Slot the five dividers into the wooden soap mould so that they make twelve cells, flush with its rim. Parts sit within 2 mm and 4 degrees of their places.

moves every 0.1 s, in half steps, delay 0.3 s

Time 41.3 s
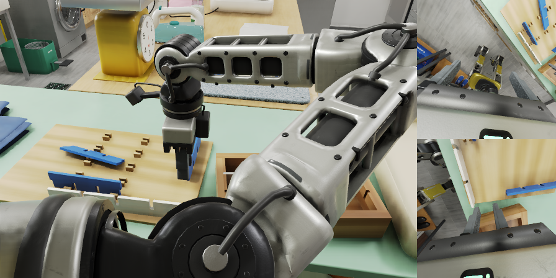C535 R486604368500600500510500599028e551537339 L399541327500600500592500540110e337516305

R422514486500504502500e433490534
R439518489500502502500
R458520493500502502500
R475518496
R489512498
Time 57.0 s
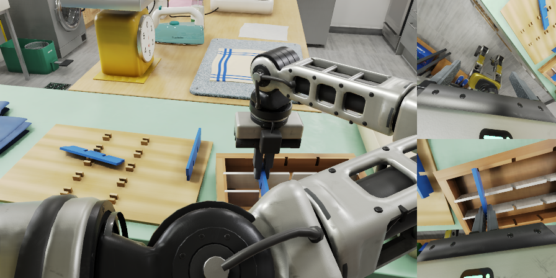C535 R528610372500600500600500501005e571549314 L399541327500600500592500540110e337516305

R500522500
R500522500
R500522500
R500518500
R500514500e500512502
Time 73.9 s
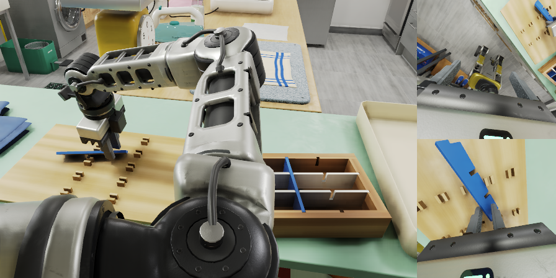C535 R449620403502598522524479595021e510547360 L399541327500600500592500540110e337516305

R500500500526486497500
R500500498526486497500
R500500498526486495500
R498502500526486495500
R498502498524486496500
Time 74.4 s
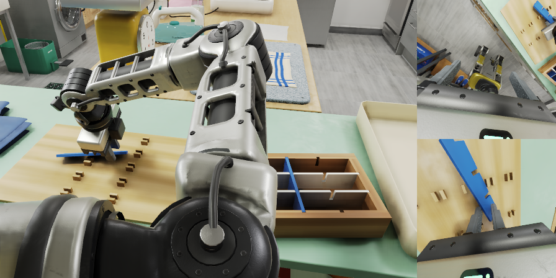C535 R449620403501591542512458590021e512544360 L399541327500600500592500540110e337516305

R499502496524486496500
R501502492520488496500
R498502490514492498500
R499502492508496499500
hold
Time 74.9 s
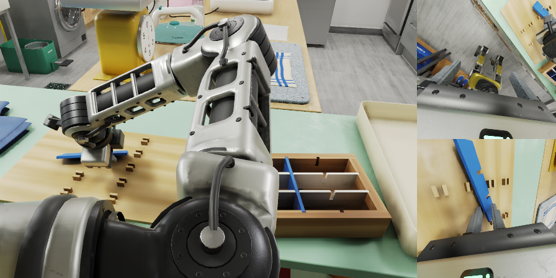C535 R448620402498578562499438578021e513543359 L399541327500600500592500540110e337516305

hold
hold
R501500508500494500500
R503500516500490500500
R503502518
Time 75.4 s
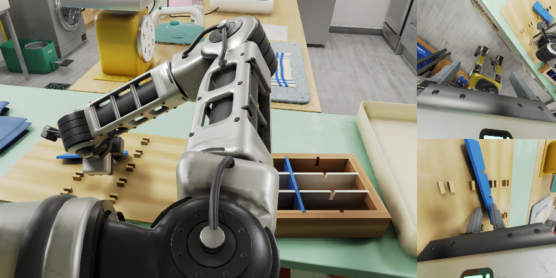C535 R448620401497575566496434575021e513544359 L399541327500600500592500540110e337516305

R501506514
hold
R500502502
R500498502
R501494504
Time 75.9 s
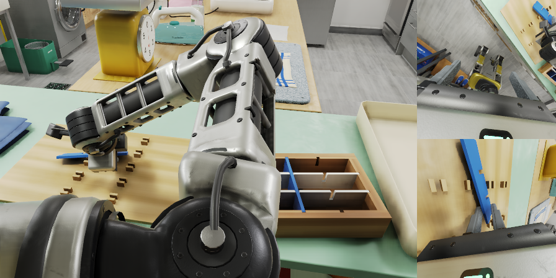C535 R449621404494575566493434575021e514544359 L399541327500600500592500540110e337516305

R499490506
R499490504e498488498
hold
hold
hold
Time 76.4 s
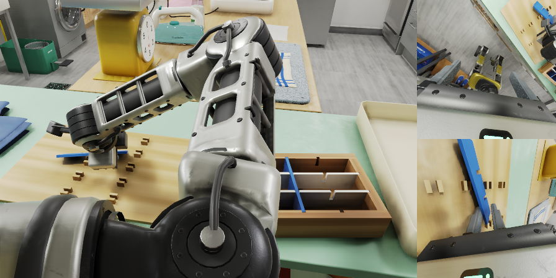C535 R449620405494575566493434575021e514543359 L399541327500600500592500540110e337516305

R500500502500500500492
hold
R500500500
hold
R500500500500500500487
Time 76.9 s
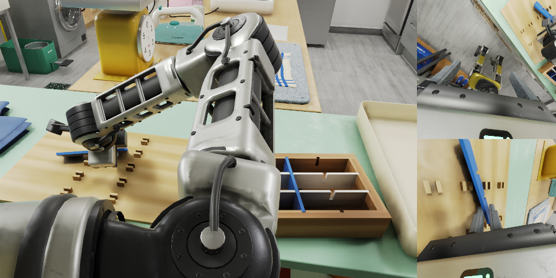C535 R448619406494575566493434575013e514543359 L399541327500600500592500540110e337516305

hold
hold
hold
R500492500498500500500
R500476498492500499500
R502458498486500499500
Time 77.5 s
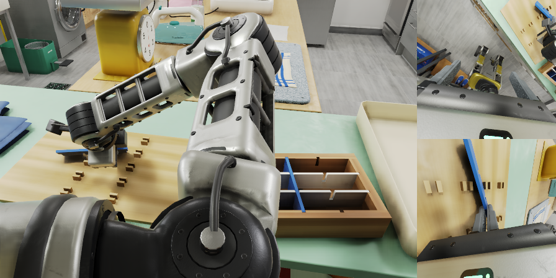C535 R448619405494575566493434575005e514542359 L399541327500600500592500540110e337516304

R502442498482500499500
R502432498479500498500
R503428495477502498500
R514436489476506502500
R535448481479512506500
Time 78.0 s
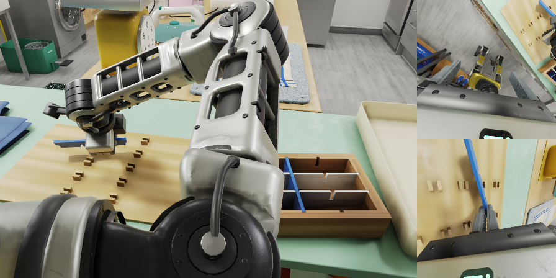C535 R449609405494582557492443582005e516535357 L399541327500600500592500540110e337516305

R559466475481522509500
R574486472484530511500e564492474
R582498469488532512500e572496469
R586502468488534512500e575502464
R586504468488534510500
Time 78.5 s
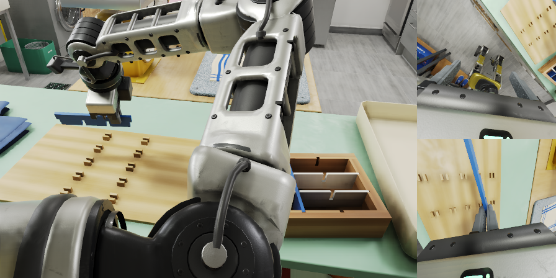C535 R458595400496592540505460592005e528530351 L399541327500600500592500540110e337516304

R584504469488534510500
R584502469490534510500
R586502468489534508500
R586502468489536508500
R584502469489536508500
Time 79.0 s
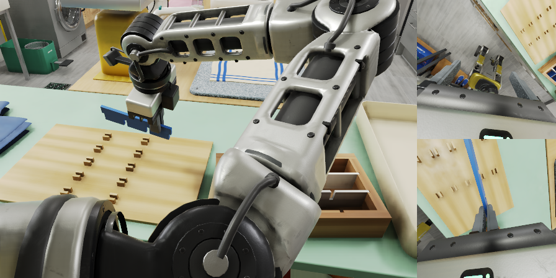C535 R481596392496595531538473588005e548533340 L399541328500600500592500540110e337516304

R583502467489534508500e552520442
R585502466489534506500
R586500468489536506500
R584502469489536504500
R584502469489536504500
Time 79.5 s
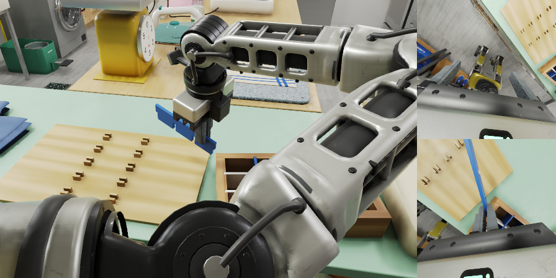C535 R505596383497597523567485573005e564539324 L399541327500600500592500540110e337516304

R586502468489536504500
R586500468489536504500
R584500469490536502500
R584500471490536502500
R586502470490536500500
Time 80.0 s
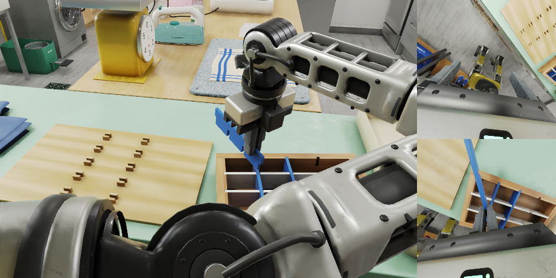C535 R528597374498599513588496547005e573550308 L399541327500600500592500540110e337516305

R584504469490534500500
R578508470490532500500
R570514473492528499500
R557522480494522499500e500528476
R540524487496514499500
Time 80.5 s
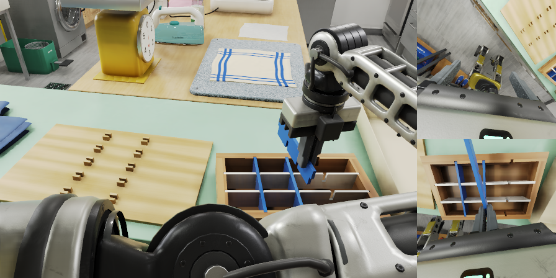C535 R551597365499600504599500515005e576559296 L399541327500600500592500540110e337516305

R523520492
R509516496500502498500
hold
hold
R500498500
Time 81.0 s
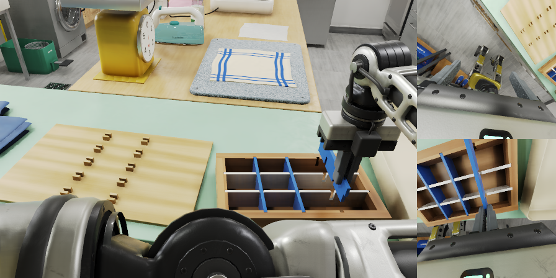C535 R562603361500600500600500501005e576563292 L399541327500600500592500540110e337516305

hold
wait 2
R500508500
R498516498
R498522498498500500500
R498522500
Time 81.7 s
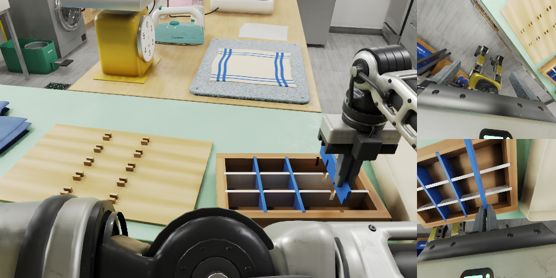C535 R562604361500600500600500500005e576563292 L399541327500600500592500540110e337516305

R500524500
R500526500
R500524500
R500522500
R500522500
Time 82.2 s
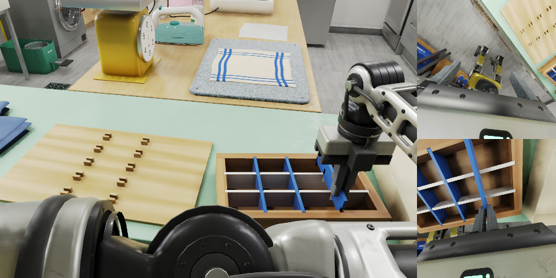C535 R562610361500600499600500500005e576564291 L399541327500600500592500540110e337516305

R500522500
R500518500
R500512500
R500508500
hold
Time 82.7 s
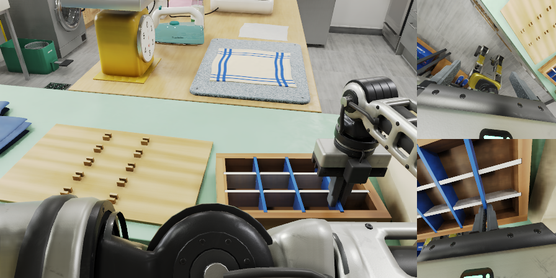C535 R562616361500600499600500500005e576564291 L399541327500600500592500540110e337516305

hold
R500508500502500502523
hold
hold
hold
R500490500500500500500
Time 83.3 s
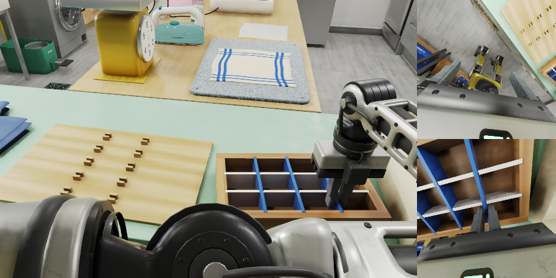C535 R562617361500600499600500501028e576564290 L399541327500600500592500540110e337516305

R500476500
R500454500
R498434498
R490422490
R481420475
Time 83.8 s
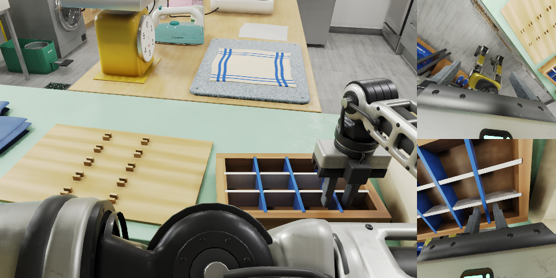C535 R562613360500600499600500501028e576564290 L399541327500600500592500540110e337516305

R471428463
R461442452
R459454451
R464464456e501496486
R474476466e501484486
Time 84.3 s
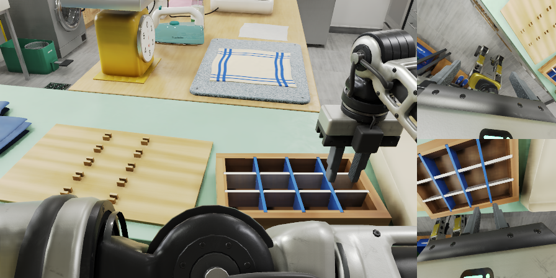C535 R557593354500600500600500501028e576564289 L399541327500600500592500540110e337516305

R482486477e502484487
R490492488
hold
hold
R500500500
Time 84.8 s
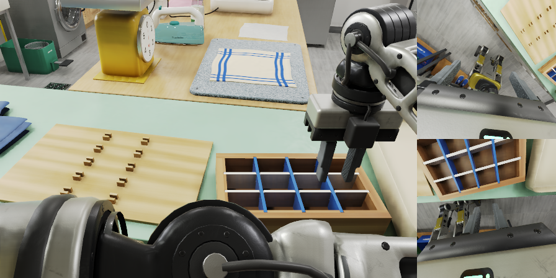C535 R549586345500600500600500501028e577562286 L399541327500600500592500540110e337516305

hold
hold
hold
hold
hold
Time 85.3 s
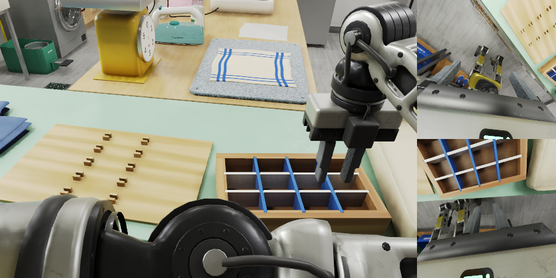C535 R549586345500600499600500501028e577562286 L399541327500600500592500540110e337516305

hold
hold
hold
hold
hold
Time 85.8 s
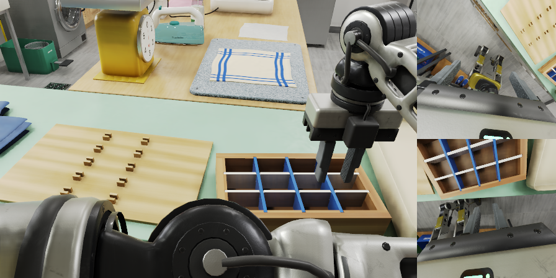C535 R549586345500600499600500501028e577562286 L399541327500600500592500540110e337516305

done
